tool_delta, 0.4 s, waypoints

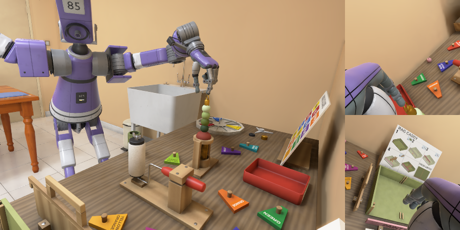R -486 -1 480, 0 100 0, 55 0 -83, 96, tips 15 -12 123, 21 106 124, 4 106 125, -13 107 122. L 109 98 678, 2 100 -5, -63 5 77, 18, tips 15 -23 125, 15 -71 125, 6 -43 74, -10 -40 66. Base. Camera 1144, 1 27 96, 100 -5 0

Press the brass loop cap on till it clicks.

R500501500500500500500 L500489496498500500501t500500500i500500500m500500499r500500500 B500500500
